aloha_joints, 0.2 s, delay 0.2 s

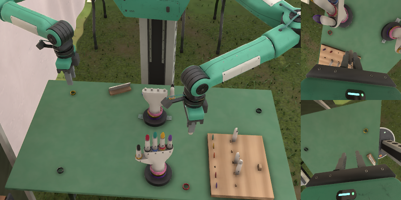R joints 70 62 -81 129 -102 89 -28, 434 -259 178, -1 1 -100, -100 -8 1, 31. L joints 88 42 -100 99 -94 79 -17, 599 212 171, 1 1 -100, -96 -28 -1, 14. Torso joints 666. Base. Camera 1388 207 1094, -69 -12 -71, -16 99 -1
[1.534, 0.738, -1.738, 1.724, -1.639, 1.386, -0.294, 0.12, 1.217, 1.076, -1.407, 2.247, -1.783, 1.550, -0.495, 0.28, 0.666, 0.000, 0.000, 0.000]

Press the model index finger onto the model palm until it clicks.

[1.584, 0.699, -1.729, 1.958, -1.622, 1.427, -0.118, 0.00, 1.216, 1.075, -1.408, 2.246, -1.786, 1.549, -0.495, 0.28, 0.667, 0.000, 0.000, 0.000]
